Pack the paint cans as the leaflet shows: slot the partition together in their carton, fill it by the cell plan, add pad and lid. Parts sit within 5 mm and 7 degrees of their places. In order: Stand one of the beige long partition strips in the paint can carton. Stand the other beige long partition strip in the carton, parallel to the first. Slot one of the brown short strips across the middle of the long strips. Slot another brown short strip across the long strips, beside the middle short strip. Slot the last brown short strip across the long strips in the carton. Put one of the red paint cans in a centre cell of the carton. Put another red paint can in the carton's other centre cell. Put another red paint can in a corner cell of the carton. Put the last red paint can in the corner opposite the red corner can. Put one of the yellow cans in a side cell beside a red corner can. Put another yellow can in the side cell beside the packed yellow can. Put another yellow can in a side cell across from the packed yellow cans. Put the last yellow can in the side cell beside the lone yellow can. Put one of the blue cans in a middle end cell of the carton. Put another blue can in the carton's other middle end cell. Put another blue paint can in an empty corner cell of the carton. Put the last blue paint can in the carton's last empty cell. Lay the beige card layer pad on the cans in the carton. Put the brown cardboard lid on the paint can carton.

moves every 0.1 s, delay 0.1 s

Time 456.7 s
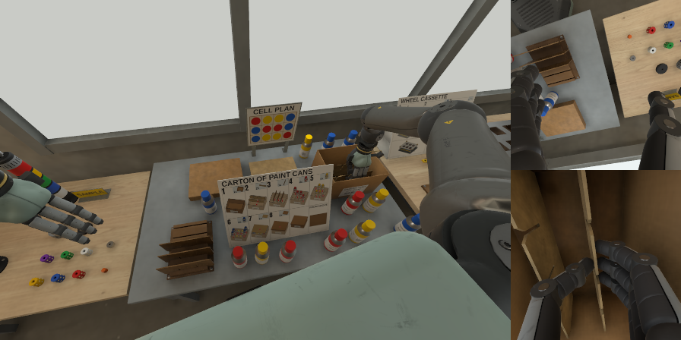C552 R608679378502599488515487402001t500489645i523507647m500508647r477509647e595564325 L382607295500600500402500519126t500576645i523426647m500426647r477426647e356520228

Ri500501500
Rm500501500r500501500
Rm500501500
Ri500502500m500502500
Ri500503500r500501500
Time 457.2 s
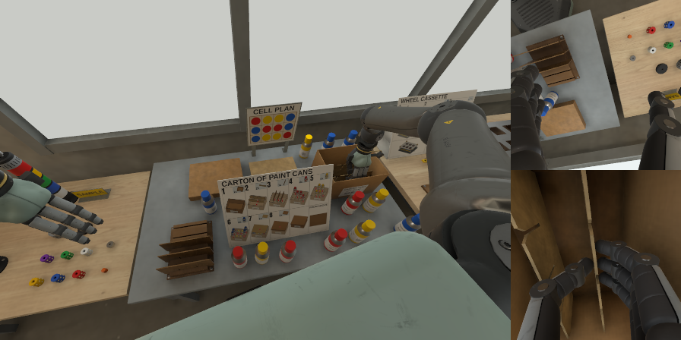C552 R608679378502599488515487402003t500488645i523508647m500509647r477510646e595564325 L382607295500600500402500519126t500576645i523426647m500426647r477426647e356520228

hold
Rt500499500m500501500r500501500
Rt500496500i500504499m500504500r500504500
Rr500504500
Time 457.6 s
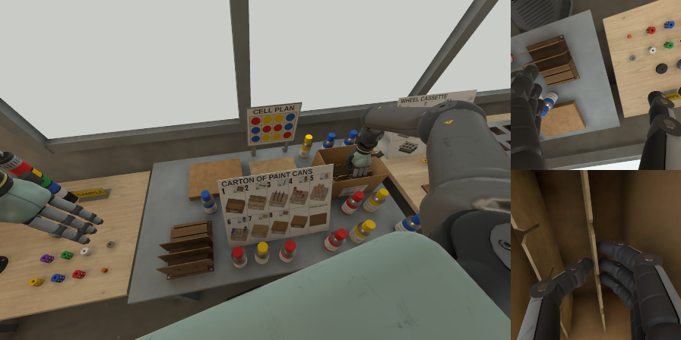C552 R607679378502599488515487402005t500488645i523511647m500510647r477510646e595564325 L382607295500600500402500519126t500576645i523426647m500426647r477426647e356520228

Ri500503500
hold
hold
R500498499
R500497499
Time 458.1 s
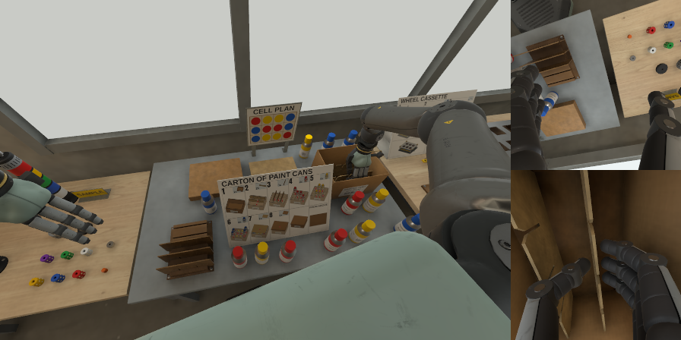C552 R608679378502599488515487402012t500484645i523514647m500514647r477514646e595564325 L382607295500600500402500519126t500576645i523426647m500426647r477426647e356520228

R500496498
R500495498
R499493499e500502499
R499491499e501502499
